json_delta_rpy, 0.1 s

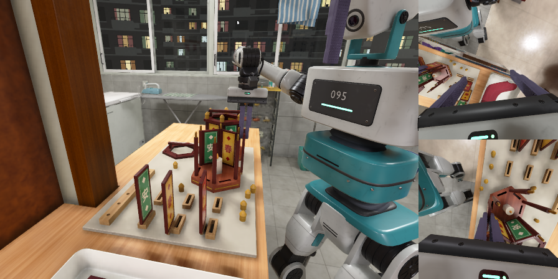R 307 -215 199, 0 -1 -100, 89 -45 1, 7. L 330 200 455, 0 0 -100, 0 100 0, 128. Base. Camera 645 440 442, -28 -90 -34, -95 30 1

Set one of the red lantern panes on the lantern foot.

{"right": {"position": {"x": 2.7, "y": -1.1, "z": -0.8}, "grip": 0.00}}
